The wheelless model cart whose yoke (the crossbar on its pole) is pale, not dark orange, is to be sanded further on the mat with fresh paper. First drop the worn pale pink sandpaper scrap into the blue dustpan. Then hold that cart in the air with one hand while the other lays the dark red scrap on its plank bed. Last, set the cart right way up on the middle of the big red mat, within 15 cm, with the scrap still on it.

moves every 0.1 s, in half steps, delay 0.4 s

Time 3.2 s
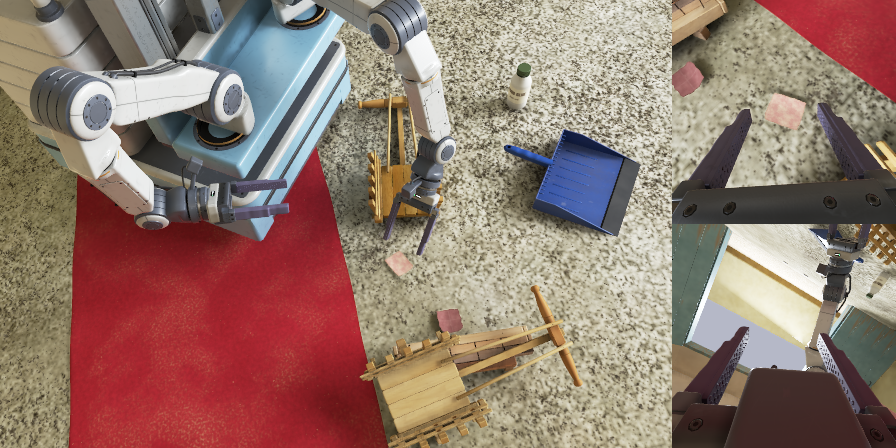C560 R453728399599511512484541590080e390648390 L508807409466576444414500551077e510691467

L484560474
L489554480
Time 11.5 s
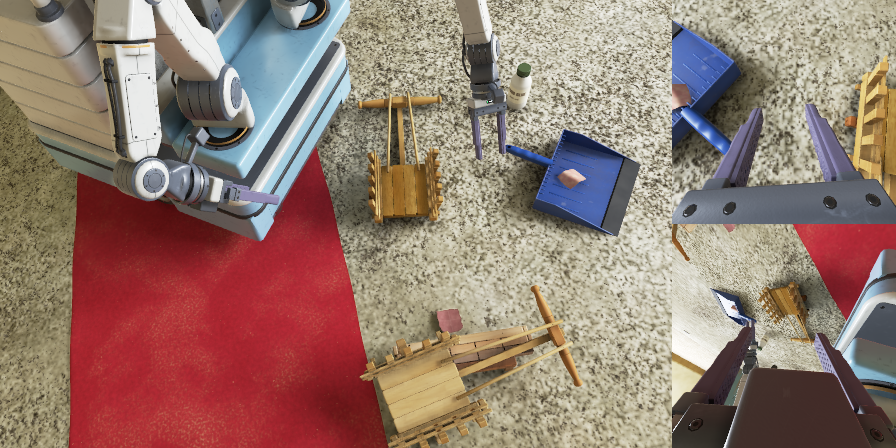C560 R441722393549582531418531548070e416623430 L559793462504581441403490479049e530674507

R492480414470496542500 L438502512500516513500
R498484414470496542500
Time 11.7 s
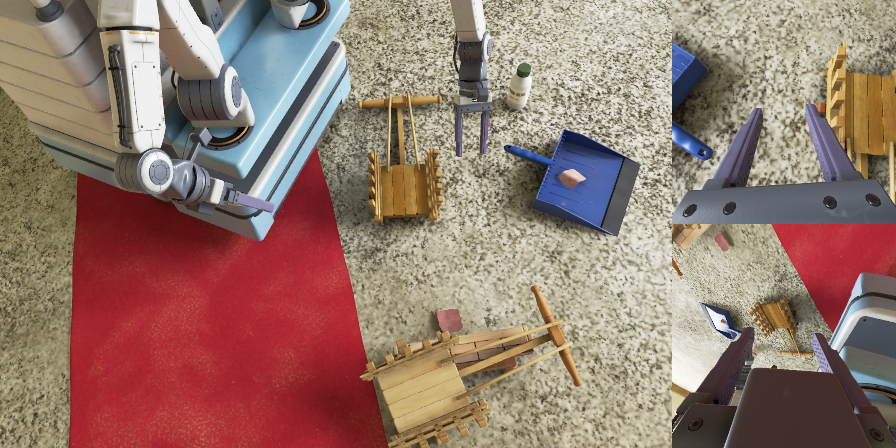C560 R439720388539589525414525544068e417622432 L547793464492581441402483490049e530672508

R508490414469498541497
R516494415467498539500
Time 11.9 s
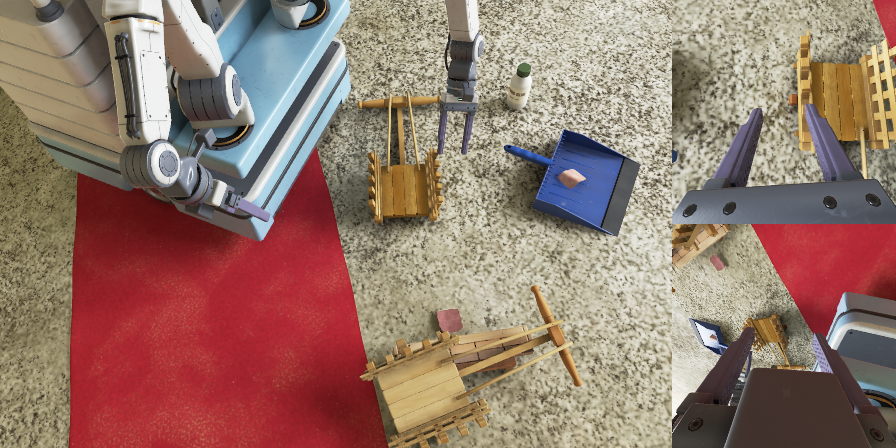C560 R438719381528594518411519541068e418622433 L538794466483580442403477498049e530672508

R530502416466496538500
R544512421465494536500
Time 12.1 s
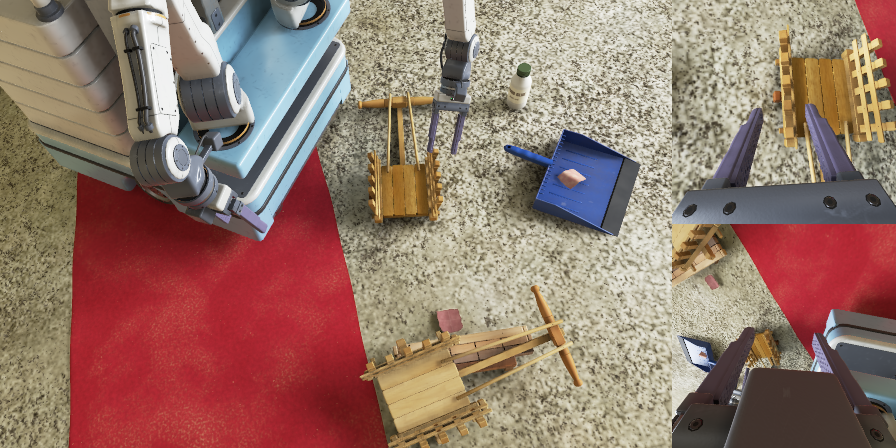C560 R437717375516598511408511538068e419622433 L534794467479579443403475500049e530672508

R562524427464492535500
R578538434464488532500
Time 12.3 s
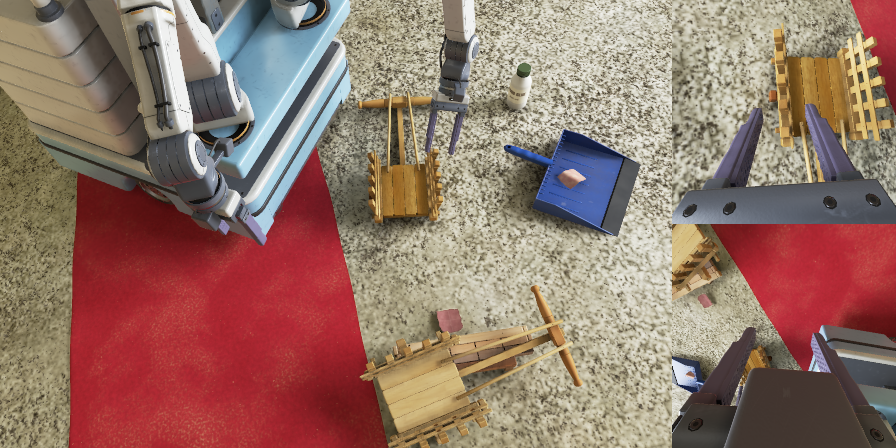C560 R438717368505600503407504537065e420622431 L534794467478579443403474501049e530672508

R594550445463484527497
R608562456465480523500
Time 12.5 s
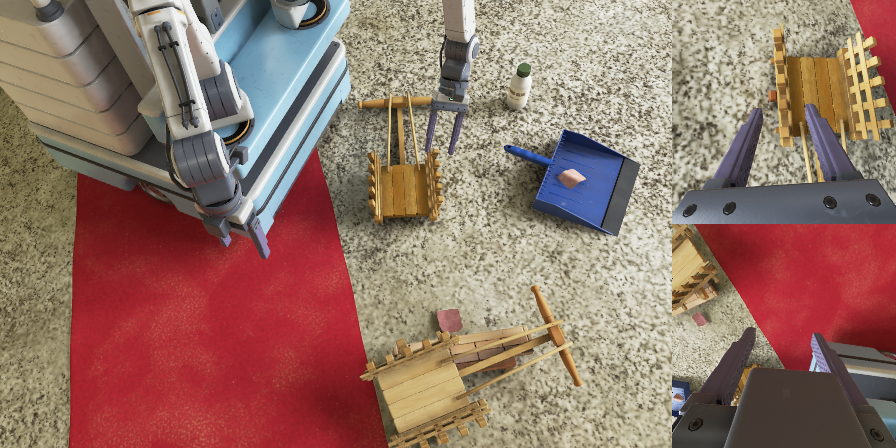C560 R440717362495600494407498536065e423623429 L534794467478579443403474501049e530672508

R619570468468476518500
R624576482472474513500
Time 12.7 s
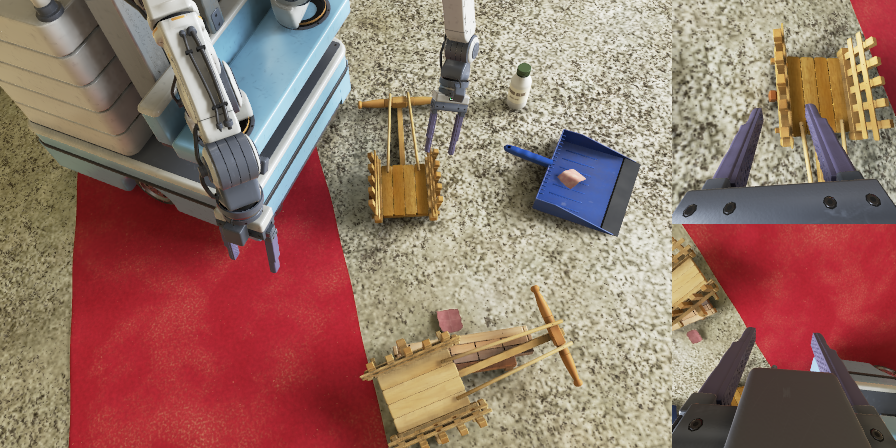C560 R446720356486598484406492534065e427624425 L534794467478579443403474501049e530672508

R626578496475472507500
R626580506480472504500
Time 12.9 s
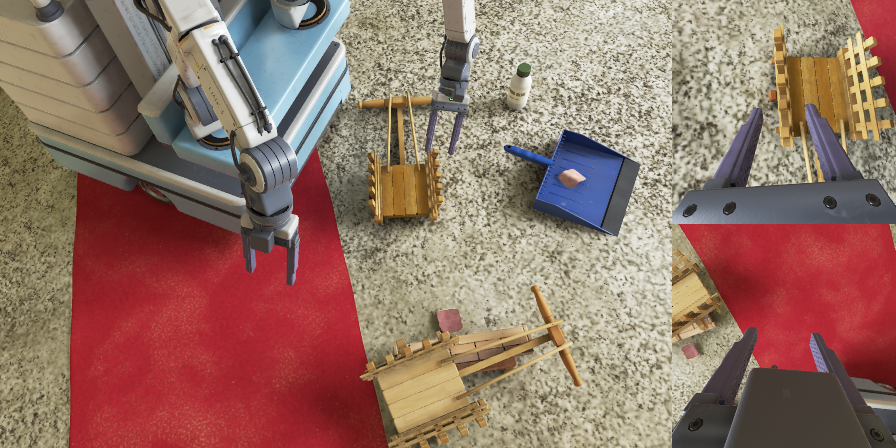C560 R453724352480594474405488530062e432626421 L534794467478579443403474501049e530672508

R626580516483470501500
R626580522485470497500
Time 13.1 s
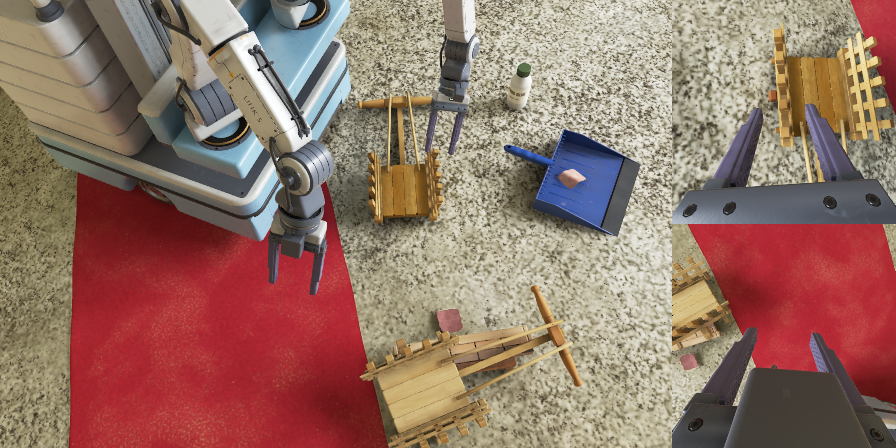C560 R463730350477591465404486525062e439629418 L534794467478579443403474501049e530672508

R623580531488470494500
R622580540489472493500
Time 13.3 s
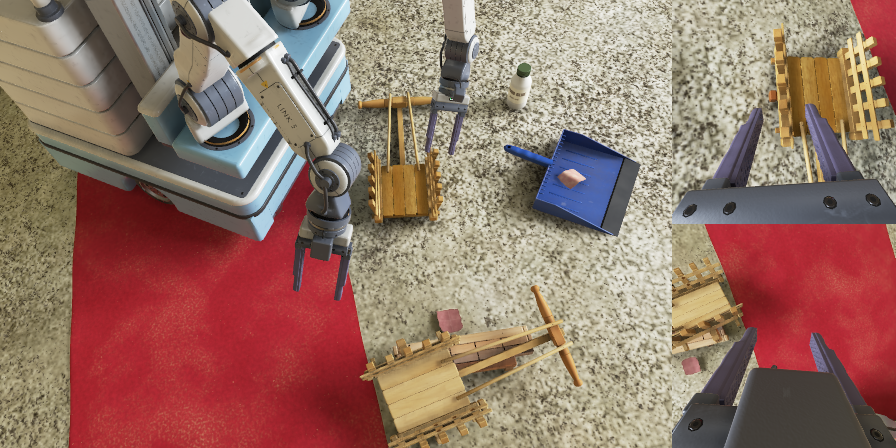C560 R473736350479588458403485519062e447632416 L534794467478579443403474501049e530672508

R620580547492472491500
R620578552494472489500
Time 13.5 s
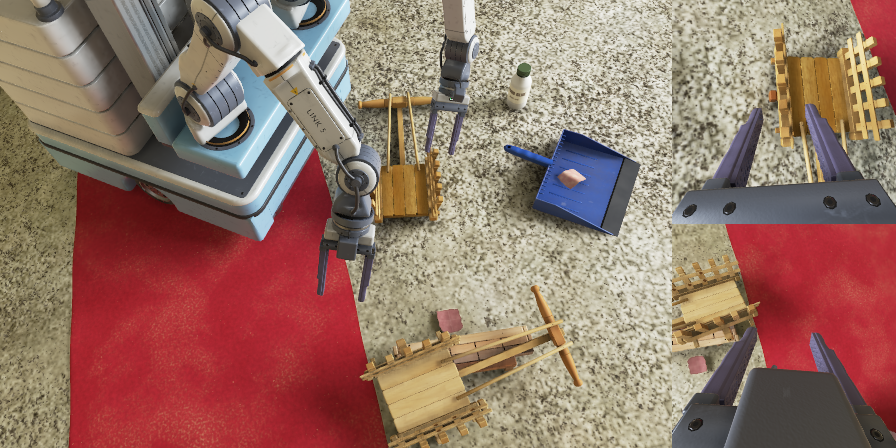C560 R483742351482586453402486511062e454636415 L534794467478579443403474501049e530672508

R617578559497472490500
R615578566497472490500
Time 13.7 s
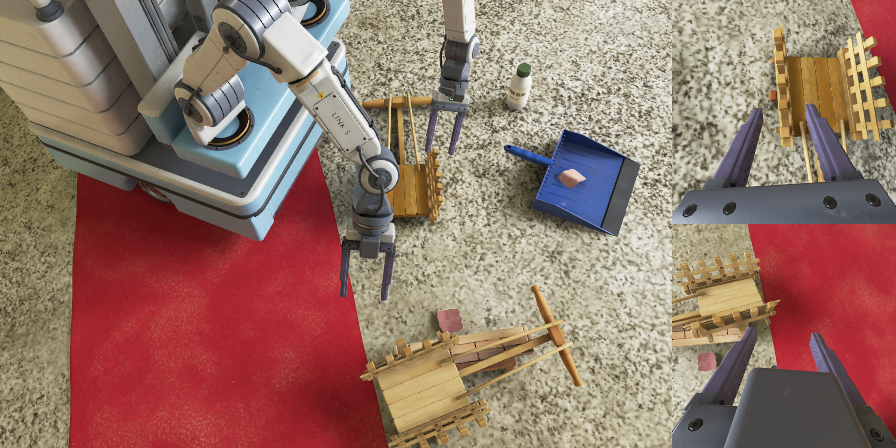C560 R492748354487585449401487504062e460640415 L534794467478579443403474501049e530672508

R613578570498472488500
R610576576500472487500
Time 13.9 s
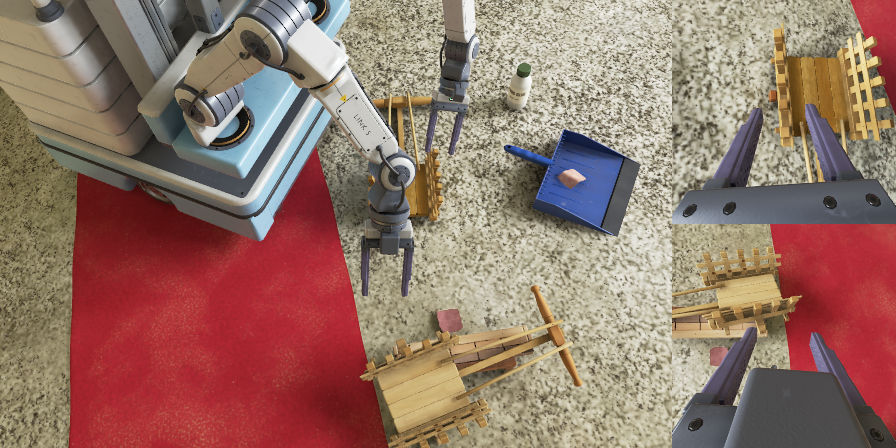C560 R501755357493584446401490497062e466644416 L534794467478579443403474501049e530672508

R598580570501476489500
R581592555502480490500
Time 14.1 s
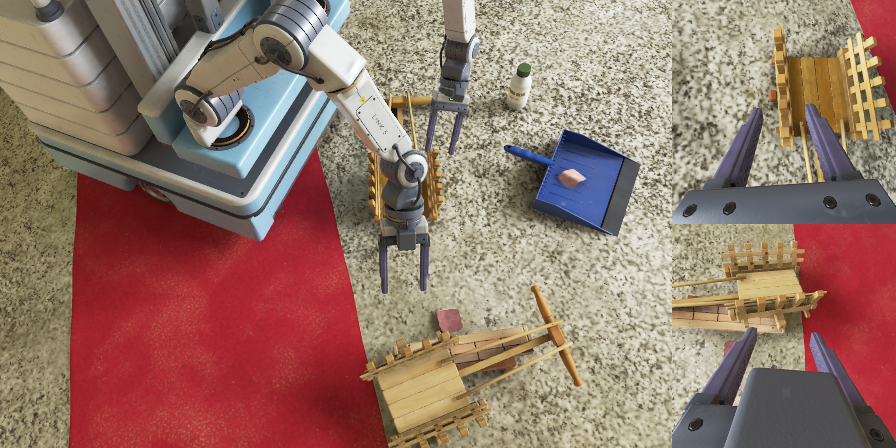C560 R511761362499584445401492490062e472649417 L534794467478579443403474501049e530672508

R558608530502486493500
R537622504
